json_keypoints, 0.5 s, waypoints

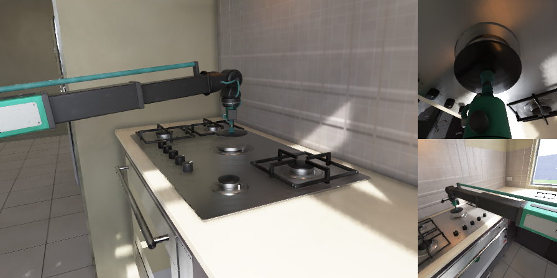R 750 -589 67, 0 0 -100, 43 -90 0, 0. Camera -312 -927 336, 90 36 -25, 36 -93 -4
{"arm": {"points": [750.5, -589.6, 187.3, 746.1, -580.0, 67.4, 754.8, -598.0, 67.3]}}

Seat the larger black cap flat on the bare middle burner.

{"arm": {"points": [747.8, -589.3, 159.6, 743.5, -579.8, 39.6, 752.2, -597.8, 39.6]}}
